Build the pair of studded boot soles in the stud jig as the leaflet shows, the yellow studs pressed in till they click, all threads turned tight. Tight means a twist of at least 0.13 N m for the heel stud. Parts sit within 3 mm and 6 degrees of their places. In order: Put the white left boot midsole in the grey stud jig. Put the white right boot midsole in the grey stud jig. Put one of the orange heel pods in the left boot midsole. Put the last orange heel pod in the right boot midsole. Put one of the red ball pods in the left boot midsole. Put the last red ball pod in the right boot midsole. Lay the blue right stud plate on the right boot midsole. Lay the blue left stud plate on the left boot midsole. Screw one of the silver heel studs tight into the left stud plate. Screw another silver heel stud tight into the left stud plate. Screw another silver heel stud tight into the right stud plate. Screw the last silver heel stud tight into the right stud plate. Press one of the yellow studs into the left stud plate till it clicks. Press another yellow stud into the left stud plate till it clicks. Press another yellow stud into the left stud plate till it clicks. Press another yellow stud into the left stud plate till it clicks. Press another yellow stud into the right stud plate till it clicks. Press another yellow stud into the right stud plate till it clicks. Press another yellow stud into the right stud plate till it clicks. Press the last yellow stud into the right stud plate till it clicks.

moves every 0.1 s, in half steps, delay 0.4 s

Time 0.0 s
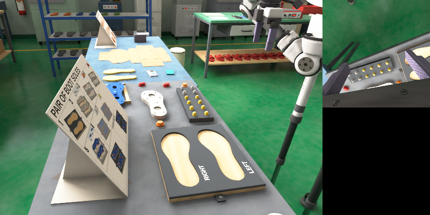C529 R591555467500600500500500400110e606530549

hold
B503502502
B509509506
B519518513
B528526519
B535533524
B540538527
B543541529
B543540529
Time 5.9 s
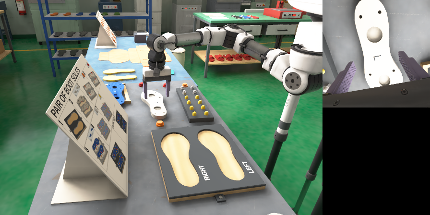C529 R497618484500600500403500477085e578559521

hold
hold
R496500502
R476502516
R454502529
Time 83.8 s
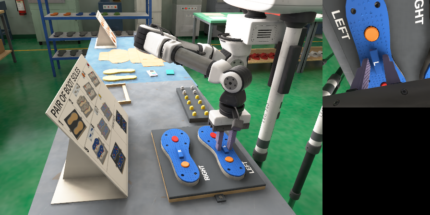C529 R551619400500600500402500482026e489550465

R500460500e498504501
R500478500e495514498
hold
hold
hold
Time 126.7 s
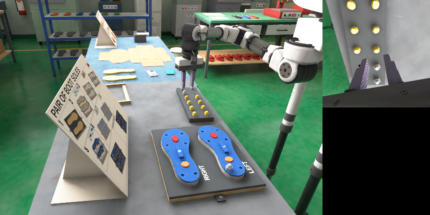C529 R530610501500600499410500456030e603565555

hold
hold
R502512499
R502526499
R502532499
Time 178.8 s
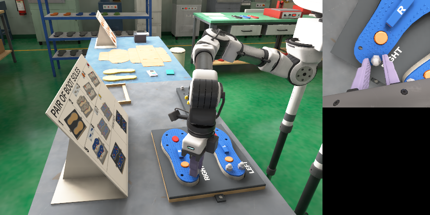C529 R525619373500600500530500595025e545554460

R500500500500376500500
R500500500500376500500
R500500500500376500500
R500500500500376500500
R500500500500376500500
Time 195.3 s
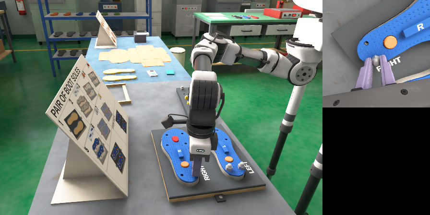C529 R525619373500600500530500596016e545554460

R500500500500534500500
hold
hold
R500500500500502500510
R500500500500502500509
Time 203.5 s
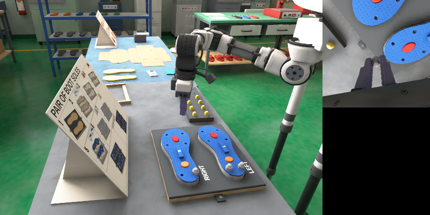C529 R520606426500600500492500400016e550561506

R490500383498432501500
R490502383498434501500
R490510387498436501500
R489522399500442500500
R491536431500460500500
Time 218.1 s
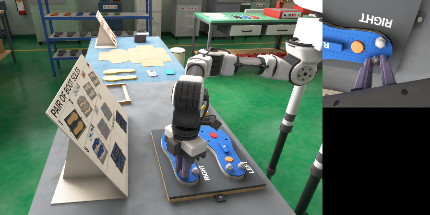C529 R515619371500600500557500418016e543568456

R501500502500598500500
R500500500500622500500
R500500500500622500500
R500500500500624500500
R500500500500624500500
R500500500500624500500
R500500500500624500500e499500498
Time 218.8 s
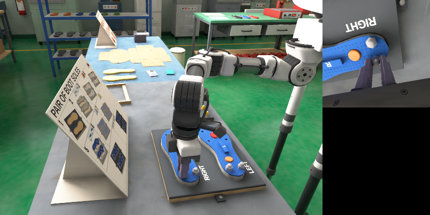C529 R515619371500600500496500400016e543568456

R500502500501624502500
R500502500501624502500
R500500500500624500500
R500500500500624500500
R500500500500624500500
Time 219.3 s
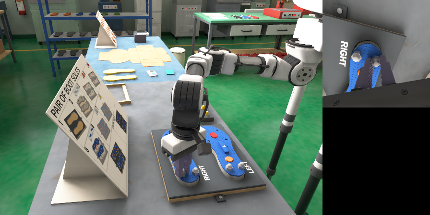C529 R516619371500600500410500457016e543567457

R500500500500624500500
R500500500500624500500
R498500501500626500500e499498498
R498500501500626500500
R498500501500624500500
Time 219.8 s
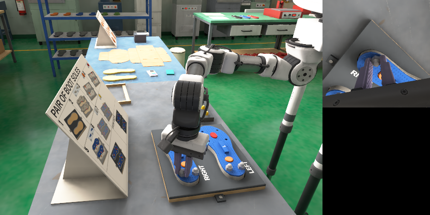C529 R516619371500600500427501569016e543565457

R498500501501624502500
R498500501500624500500
R498500501500624500500
R498500501500624500500
R498500501500624500500
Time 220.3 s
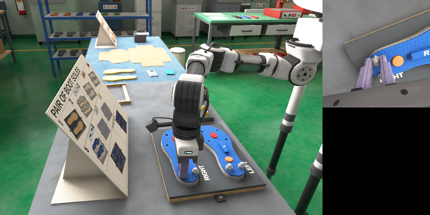C529 R516619371500600499517500599016e544563457

R498500501500616500510
R498500501500576500509
R498500501500532500500
hold
R500500500
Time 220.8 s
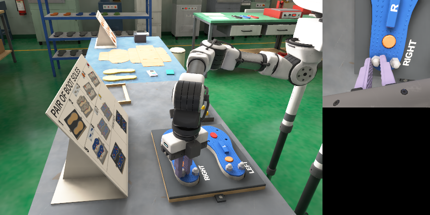C529 R516619371500600500598500522016e544560457

hold
R502500499500492500500
R500500500500452500500
R500500500500406500500
R500500500500380500500
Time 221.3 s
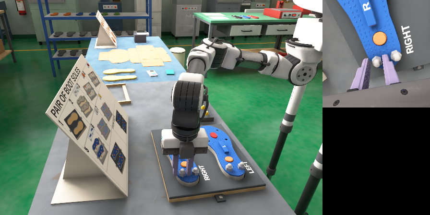C529 R515619371500600500600500508025e544559457

R500500500500376500500
R500502500500376500500
R500500500500376500500
R500500500501376502500
R500500500501376502500
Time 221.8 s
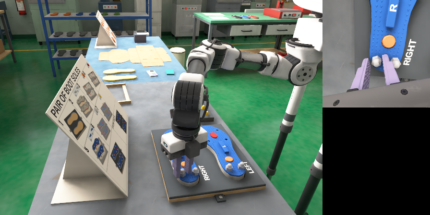C529 R515619371500600500575500566025e544561457

R500500500500376500500
R500500500500376500500
R500500500500376500500
R500502500500376500500
R500500500500376500500
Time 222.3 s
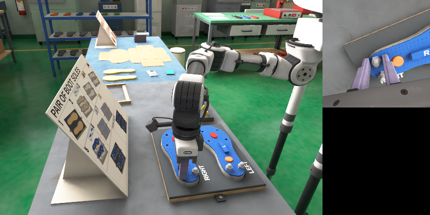C529 R515619371500600500476500597025e544564457

R500500500500376500500
R500500500500376500500
R500500500500376500500
R500500500500376500500
R500500500500376500500
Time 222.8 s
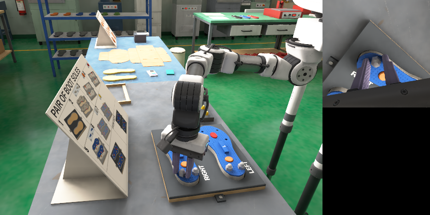C529 R515619371500600500403500523025e543565457

R500500500502376499500
R500500500500376500500
R500500500500376500500
R500500500500376500500
R500500500500376500500
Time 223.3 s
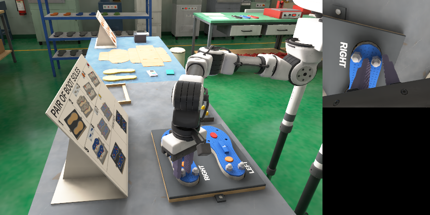C529 R515619371500600500435500424025e543567457

R500500500500384500475
R500500500500424500500
hold
hold
R500500500500500500500
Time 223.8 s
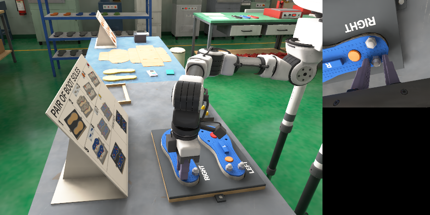C529 R515619371500600500536500407025e543568457

hold
hold
hold
R500500500500548500500e499506498
R500500500500596500500
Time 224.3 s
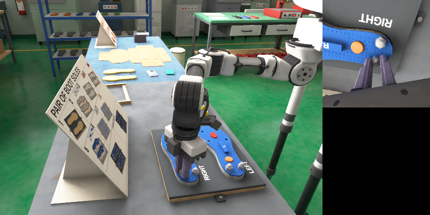C529 R515619371500600500557500418016e543568457

R500500500500622500500
R500500500500624500500
R500500500500624500500
R500500500500624500500
R500500500500624500500
R500500500500624500500
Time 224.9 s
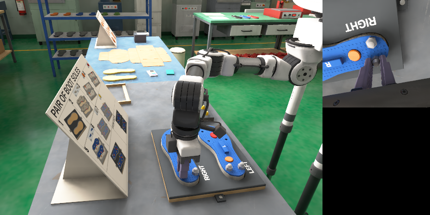C529 R515619371500600500496500400016e543568457

R500500500500624500500
R500500500500624500500e500500500
R500500500500624500500
R500500500500624500500
R500500500500624500500
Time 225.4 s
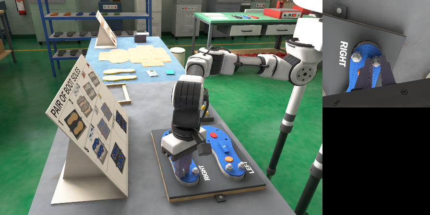C529 R516619371500600500410500457016e543566457

R500500500500624500500
R500500500500626500500
R500500500500626500500
R498500501500624500500
R498500501500624500500
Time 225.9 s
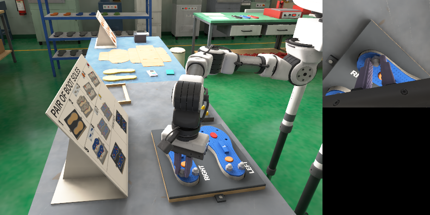C529 R516619371500600500427500569016e543565457

R498500501500624500500e500496500
R498500501500624500500
R498500501500624500500
R498500501500624500500
R498500501500624500500
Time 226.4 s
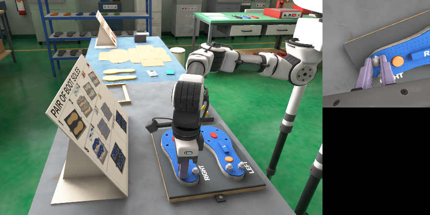C529 R516620371500600500517500599016e544563457

R498500501500616500510
R498500501500576500509
R498500501500532500500
R500500500
R502500499500492500500
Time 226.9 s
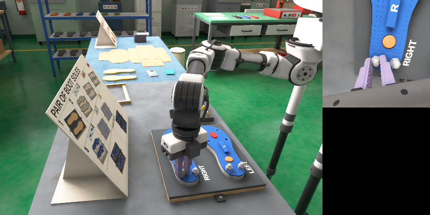C529 R516620371500600500595500531016e544560457

R502500499500450500500
R500500500500406500500
R500500500500382500500
R500500500500376500500
R500500500500376500500
